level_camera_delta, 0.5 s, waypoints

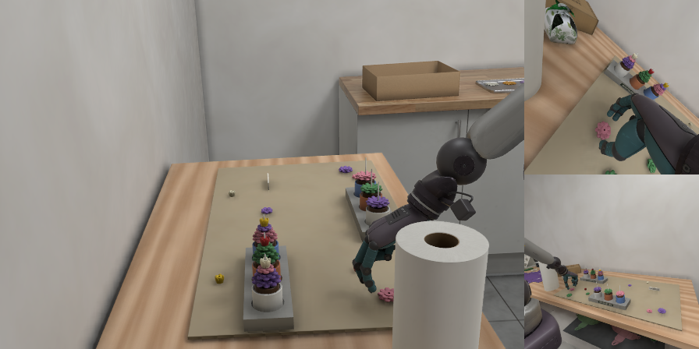R 189 533 849, 0 100 0, -100 0 -1, 45, tips 15 16 124, 24 77 125, 6 77 125, -10 40 66, -21 39 60. Base. Camera 575, -2 36 93, 100 5 0

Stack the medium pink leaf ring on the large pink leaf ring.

R499518500500500500488t500506500i500494500m500493500l500500500 B500500500
